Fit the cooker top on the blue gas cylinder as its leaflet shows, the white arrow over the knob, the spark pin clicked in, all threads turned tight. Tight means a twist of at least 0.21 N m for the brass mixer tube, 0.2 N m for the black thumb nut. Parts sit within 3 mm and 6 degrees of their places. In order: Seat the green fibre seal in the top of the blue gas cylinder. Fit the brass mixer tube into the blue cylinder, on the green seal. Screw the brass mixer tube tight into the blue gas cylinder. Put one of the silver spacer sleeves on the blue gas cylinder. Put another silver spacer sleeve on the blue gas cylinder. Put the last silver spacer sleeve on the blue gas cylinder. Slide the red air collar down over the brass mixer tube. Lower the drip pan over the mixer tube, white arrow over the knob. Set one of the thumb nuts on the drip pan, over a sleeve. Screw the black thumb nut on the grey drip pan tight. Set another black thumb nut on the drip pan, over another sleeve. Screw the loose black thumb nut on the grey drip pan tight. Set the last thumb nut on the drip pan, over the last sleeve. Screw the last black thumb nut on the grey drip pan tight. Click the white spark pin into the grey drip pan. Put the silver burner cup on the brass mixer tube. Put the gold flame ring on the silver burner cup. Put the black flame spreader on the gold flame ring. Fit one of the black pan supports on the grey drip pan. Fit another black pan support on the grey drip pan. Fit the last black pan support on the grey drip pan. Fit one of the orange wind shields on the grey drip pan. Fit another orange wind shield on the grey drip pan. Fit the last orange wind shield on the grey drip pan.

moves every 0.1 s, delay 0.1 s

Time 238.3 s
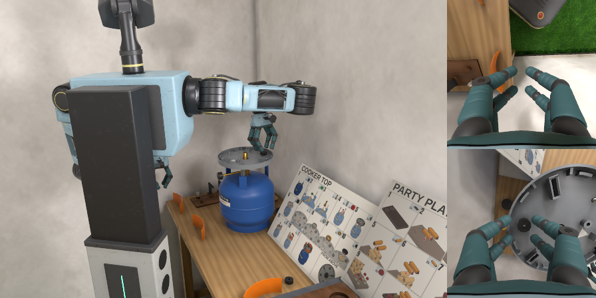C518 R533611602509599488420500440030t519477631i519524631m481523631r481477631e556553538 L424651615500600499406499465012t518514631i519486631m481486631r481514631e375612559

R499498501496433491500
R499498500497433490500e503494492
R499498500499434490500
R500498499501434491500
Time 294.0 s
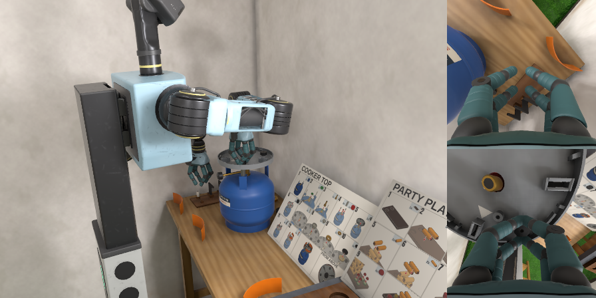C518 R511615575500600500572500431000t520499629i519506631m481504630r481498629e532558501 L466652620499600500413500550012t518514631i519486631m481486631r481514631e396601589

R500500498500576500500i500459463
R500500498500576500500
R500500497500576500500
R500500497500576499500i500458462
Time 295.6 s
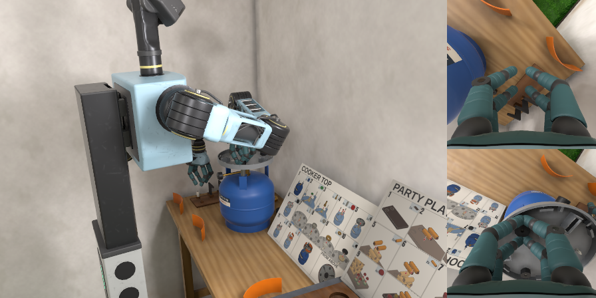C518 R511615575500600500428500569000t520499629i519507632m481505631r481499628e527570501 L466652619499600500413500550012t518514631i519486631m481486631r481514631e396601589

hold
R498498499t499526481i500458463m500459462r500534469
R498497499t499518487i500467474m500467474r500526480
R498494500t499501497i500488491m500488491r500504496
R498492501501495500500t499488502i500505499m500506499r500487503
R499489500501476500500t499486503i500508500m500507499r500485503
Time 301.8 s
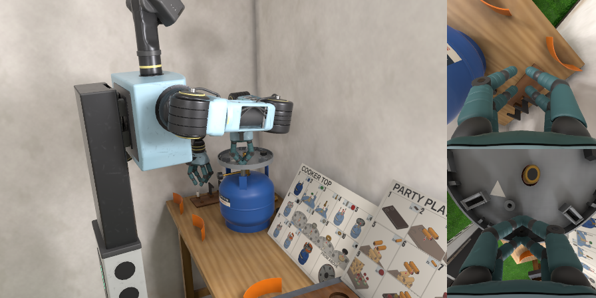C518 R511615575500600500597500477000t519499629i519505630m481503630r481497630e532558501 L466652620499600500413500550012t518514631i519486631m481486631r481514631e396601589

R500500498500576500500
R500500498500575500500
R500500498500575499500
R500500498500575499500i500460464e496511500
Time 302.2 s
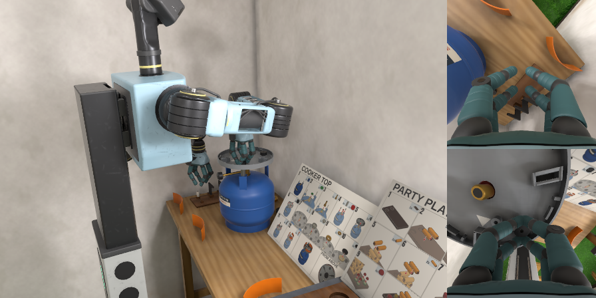C518 R511615575500600500546500411000t519499629i519506631m481503629r481497630e531560501 L466652620499600500413500550012t518514631i519486631m481486631r481514631e396601589

R500500498500576500500
R500500498500576500500
R500500498500576500500i500459463r500540463
R500499498500576500500
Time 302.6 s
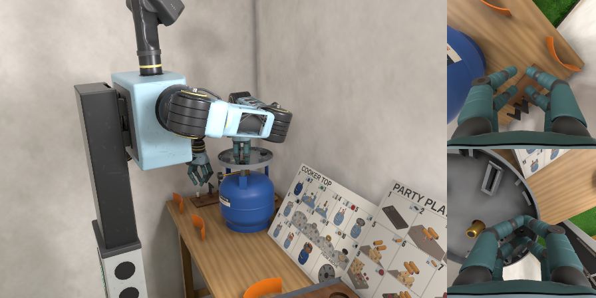C518 R511616575500600500463499407000t519498629i519507631m481503629r481496630e530563501 L466652620499600500413500550012t518514631i519486631m481486631r481514631e396601589

R500499498500576500500m500463466
R499499498500576500500
R499499498500575500500
R499499498500575500500m500463467e493514501
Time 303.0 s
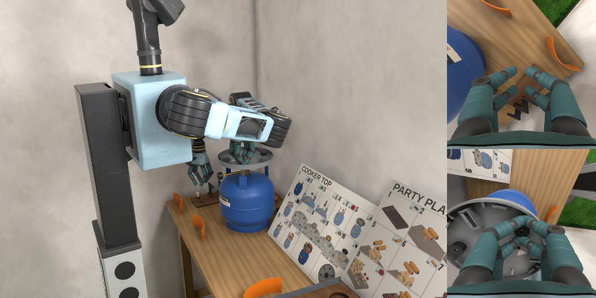C518 R511616575499600500405499467000t519500628i519507631m481502629r481496631e529567501 L466652620499600500413500550012t518514631i519486631m481486631r481514631e396601589

R499500498500575500500
R499500498500576500500i500458462
R499499498500563500500
R499499498500540500500r500541461
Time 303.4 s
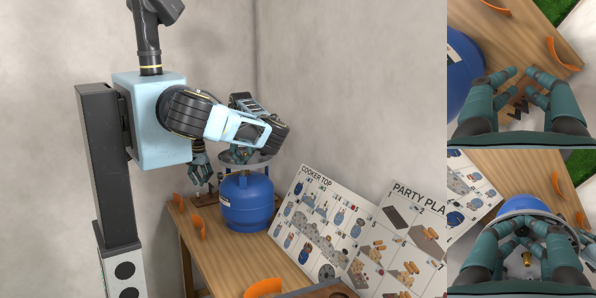C518 R511616575499600500408499540000t519500628i519508632m481502629r481495631e527570501 L466652619499600500413500550012t518514631i519486631m481486631r481514631e396601589

Rr500542461
hold
Rt499523484i500459466m500467472r500540465
Rt500518488i500465474m500473479r500534473
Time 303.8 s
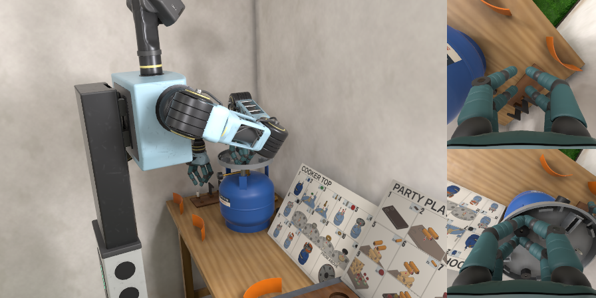C518 R511616575499600500428500569000t519500628i519508632m481501628r481494632e526572501 L466652620499600500413500550012t518514631i519486631m481486631r481514631e396601589

Rm500473480r500535473
R499498498t499511493i500473482m500481487r500527481
R499496498t499497500i500491494m500499498r500509493
R500494499t499486503i500506499m500512503r500494498
R500491500500497500500t499486503i500508500m500514503r500491499
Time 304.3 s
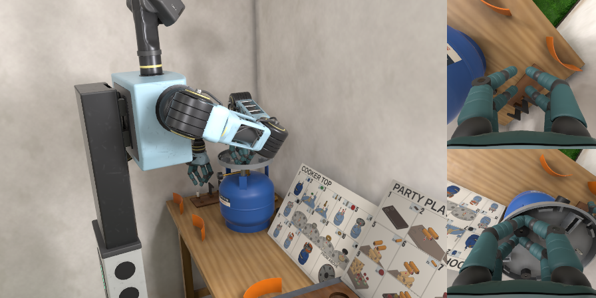C518 R511616575499600500428500569000t519499628i519506630m481502628r481495631e526572501 L466652620499600500413500550012t518514631i519486631m481486631r481514631e396601589

R500489499500477499500t500487503i500510501m500514503r500489501
R499490498500453499500t500492502i500506501m500508502e508482501
R499494498500435500500t500497501m500503501r500498501e510479500
R500497498500427500500t500499500i500500501
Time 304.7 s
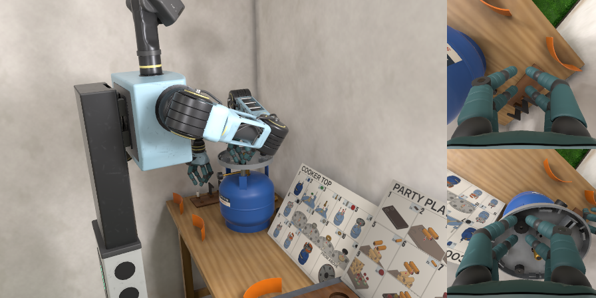C518 R511613575500600500415500553014t519485631i519515631m481515631r481485631e527569501 L466652619499600500413500550012t518514631i519486631m481486631r481514631e396601589

R500499498500425500500t500502499i500499500
R499499498500425500500i500499500m500499500
R499499499500425500500t500501500
R499499498500425500500
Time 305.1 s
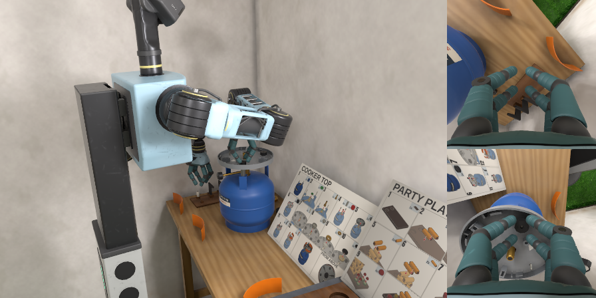C518 R511612575500600500407500463014t519485631i519515631m481515631r481485631e530562501 L466652619499600500413500550012t518514631i519486631m481486631r481514631e396601589

R500499499500424500500
R500499498500424500500
R500499499500424500500
R499500498500425500500
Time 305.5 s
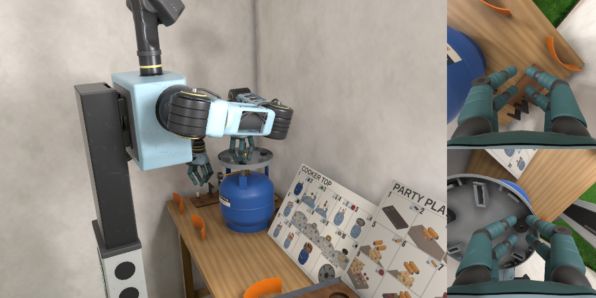C518 R511612575500600500468500405014t519485631i519515631m481515631r481485631e531559501 L466652619499600500413500550012t518514631i519486631m481486631r481514631e396601589

R499499499500425500500
R499499498500425500500e500497502
R499499499500424500500
R500499498500424500500
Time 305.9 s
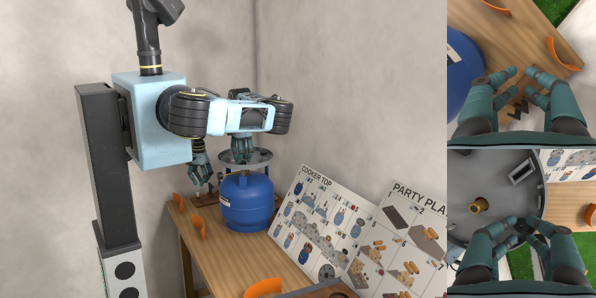C518 R511612575500600500541500409014t519485631i519515631m481515631r481485631e532557501 L466652619499600500413500550012t518514631i519486631m481486631r481514631e396601589

R500500499500424500500
R500500498500425500500
R499500499500425500500
R499499499500425500500
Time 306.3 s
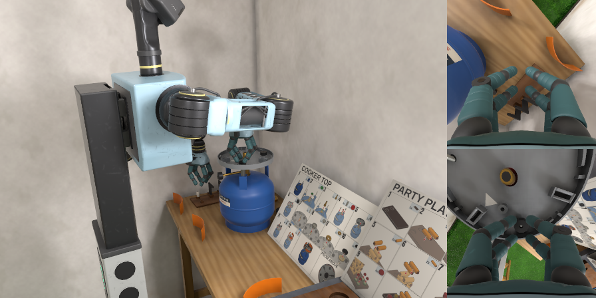C518 R511612575500600499596500472014t519485631i519515631m481515631r481485631e532555502 L466652619499600500413500550012t518514631i519486631m481486631r481514631e396601589

R499500498500424500500
R499501498500424500500
R500503498500424500500
R500505499500425500500
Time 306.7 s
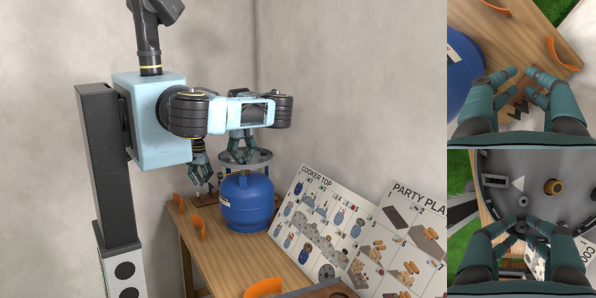C518 R511612575500600500578500563014t519485631i519515631m481515631r481485631e533553501 L466652619499600500413500550012t518514631i519486631m481486631r481514631e396601589

R500507499500425500500
R499507499500428500500
R499505499500448500500
R500503498500471500500
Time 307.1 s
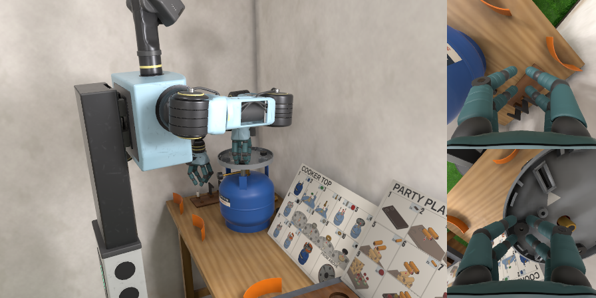C518 R511615575500600500505500600014t519485631i519515631m481515631r481485631e533552502 L466652619499600500413500550012t518514631i519486631m481486631r481514631e396601589

hold
R500500498
hold
Rt500497501
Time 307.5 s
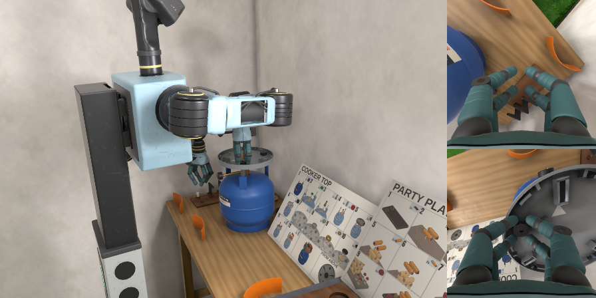C518 R511615575500600500489500599012t519487631i519515631m481515631r481485631e533552502 L466652620499600500413500550012t518514631i519486631m481486631r481514631e396601589

Rt500504501i500495500m500494500r500506500
hold
R499500498500500500500t500505500i500495500m500494500r500506500
Rt500506500i500494500m500494500r500506500
Rt500505500i500495500m500494500r500506500
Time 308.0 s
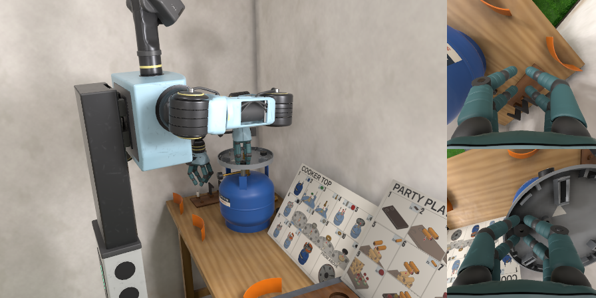C518 R511615575500600500490500599003t519491631i519510631m481509632r481491631e533552502 L466652619499600500413500550012t518514631i519486631m481486631r481514631e396601589

Rt500502499m500497499r500503499
Rt500510494i500485492m500484491r500516491
Rt500519488i500471481m500470480r500529480
R500500498500513500500t500526482i500462468m500461468r500538468
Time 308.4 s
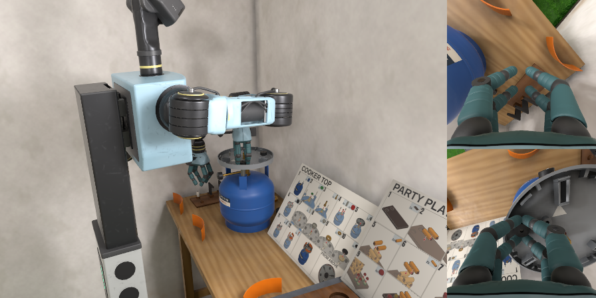C518 R511615575500600500490500599000t519495630i519507631m481506631r481494631e533552502 L466652619499600500413500550012t518514631i519486631m481486631r481514631e396601589

R499499498500536500500e499505500
R499499498500557500500t500520487i500467474m500468475r500533474
R499499499500570500500t500516490i500470478m500472479r500529479
R499499498501574500500t499519488i500467474m500468475r500533475
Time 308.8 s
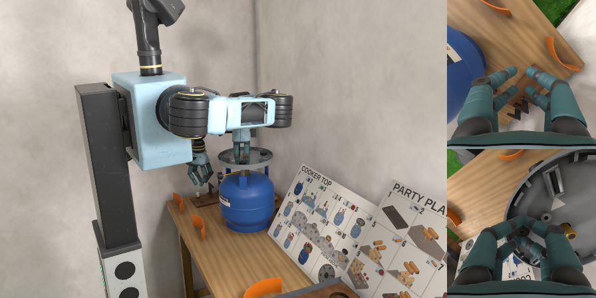C518 R511616575500600500520500598000t519499628i519505630m481502629r481496630e532554502 L466652620499600500413500550012t518514631i519486631m481486631r481514631e396601589

R499499499501575500500t499521486i500463469m500465470r500536470
R500499499501576500500t499523483i500460464m500463465r500538465
R500499499500576500500
R500499498500576500500
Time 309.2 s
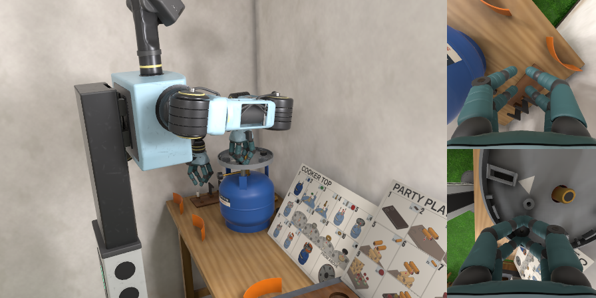C518 R511616575500600500587500550000t519499627i519506631m481502629r481496630e532555501 L466652619499600500413500550012t518514631i519486631m481486631r481514631e396601589

R500499498500576500500m500463466e498508501
R500499498500575500500i500459463
R500499498500575500500
R500499498500575500500i500458462
